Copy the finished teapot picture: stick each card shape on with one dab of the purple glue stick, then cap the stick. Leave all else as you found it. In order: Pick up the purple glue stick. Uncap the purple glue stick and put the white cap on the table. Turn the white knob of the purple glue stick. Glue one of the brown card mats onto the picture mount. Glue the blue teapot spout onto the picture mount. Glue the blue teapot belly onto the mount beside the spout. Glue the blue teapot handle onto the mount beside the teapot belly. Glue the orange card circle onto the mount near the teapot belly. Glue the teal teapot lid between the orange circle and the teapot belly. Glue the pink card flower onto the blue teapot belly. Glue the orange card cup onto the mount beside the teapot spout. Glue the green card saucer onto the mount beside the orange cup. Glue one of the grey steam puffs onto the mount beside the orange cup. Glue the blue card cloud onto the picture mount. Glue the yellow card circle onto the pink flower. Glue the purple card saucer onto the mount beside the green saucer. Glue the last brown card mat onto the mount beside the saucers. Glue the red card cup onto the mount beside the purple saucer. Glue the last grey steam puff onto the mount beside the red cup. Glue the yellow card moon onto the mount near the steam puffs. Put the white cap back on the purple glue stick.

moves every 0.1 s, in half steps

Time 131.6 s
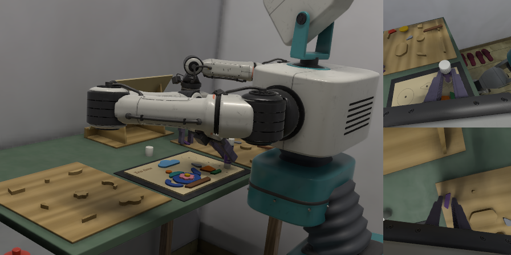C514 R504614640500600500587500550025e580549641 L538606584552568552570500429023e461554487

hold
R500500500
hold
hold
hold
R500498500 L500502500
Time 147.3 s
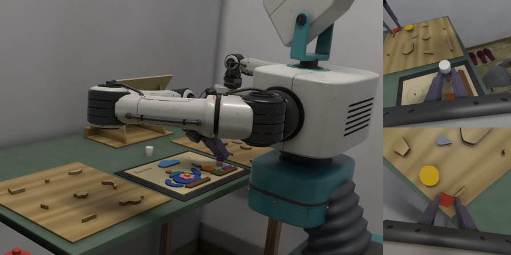C514 R544614690500600500400500502042e606551648 L532606588552568551570500429022e461553488

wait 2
R500500500500500500495
R500494500 L499498498
R500480500 L499488498
R498462484500510500500 L494472489
R494446455500530500500e517474500 L480456473
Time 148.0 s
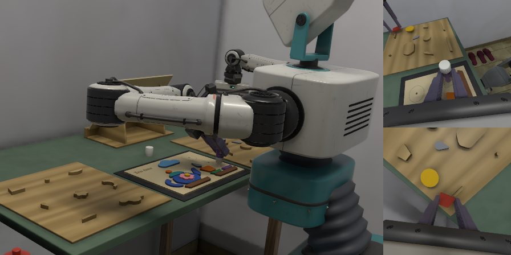C514 R543608688500600501400500509042e606549648 L531602586552569551570500429022e461552486

R492450424500548500500 L464460453
R489474398498558501500 L453478434
R488494383497562499500 L446494426
R487500377497564499500 L446502428
R487502377498564501500 L455504440
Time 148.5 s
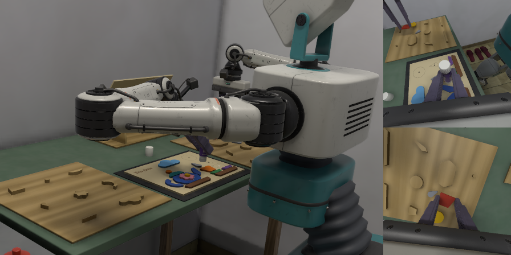C514 R540603658500600501421499561042e613547648 L517598568552568552570500429022e461552463

R487502377498564501500 L470504460
R485502378496564501500 L484502478
R485502378496564499500e472494499
R485502378497564499500e459488498
R485502378498564501500
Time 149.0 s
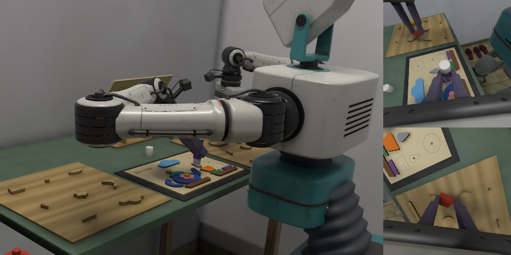C514 R536603624500600501470499595042e607546648 L514598564552569551570500429022e462553456

R484502378498564501500
R484500378498564501500 L500500500
R485504382498564501500
R487514388498562501500
R491520410498550501500
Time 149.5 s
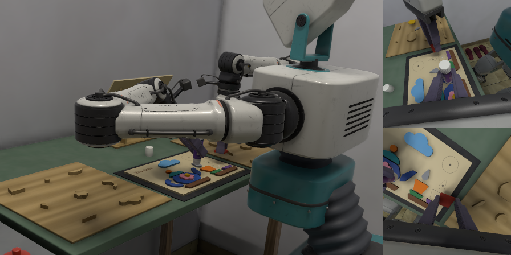C514 R531605592500600500528500596042e588544644 L514598564552569551570500429022e462553456

R495524444498534501500
R497520474498520501500
hold
R499502498
hold
hold
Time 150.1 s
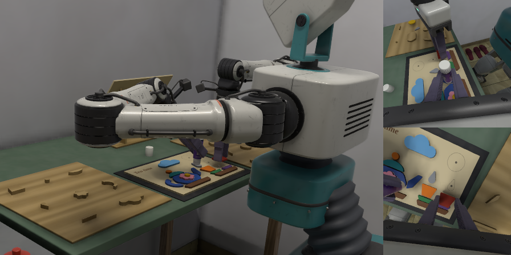C514 R531608587500600500540500592042e582546642 L514598564552568551570500429022e462553456

R503514501
R503528501
R500528500
R500518500
R500510500
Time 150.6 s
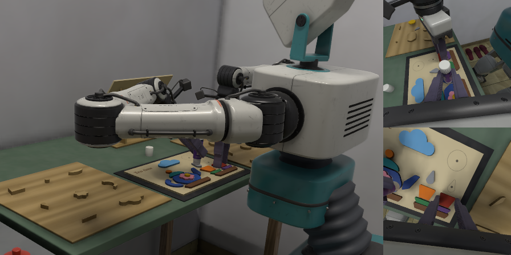C514 R531614587500600500539500592042e582548642 L514598564552568551570500429022e462553456

hold
hold
R500502500499500498510
R500500500499500498507
hold
L501500502
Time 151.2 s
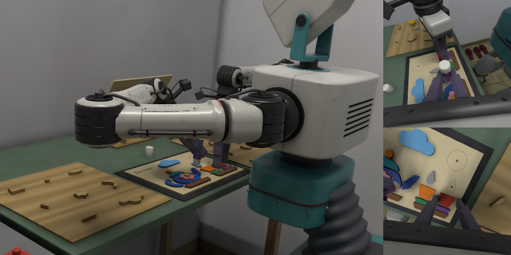C514 R531614587500600499539500592052e582548642 L514598564552568551570500429022e462553456

R500496500 L504500511
R501492502 L507502525
R501484502 L514502546e490490555
R501474504e504478501 L521502565
R508460527e527474509 L524504572
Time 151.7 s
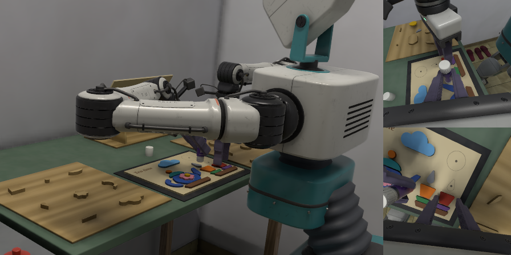C514 R531610587500600500539500592049e582546642 L518598574552569551570500428022e461552468

R517454558 L525506574
R524470583 L525506574
R527488599 L523504568
R530498606502498499500 L516502550
R531500608 L509500531
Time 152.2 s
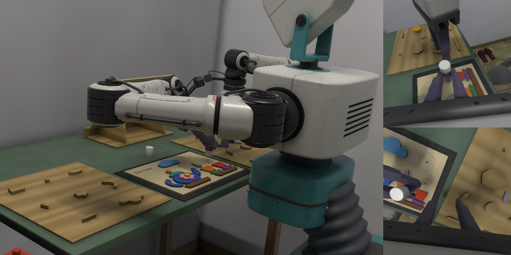C514 R538603610500600499539500592049e603545647 L524600592552569551570500428022e461552488

R530500606 L503500514
R530500606
R528500607e559500498
R527502605500498500500
R528510601
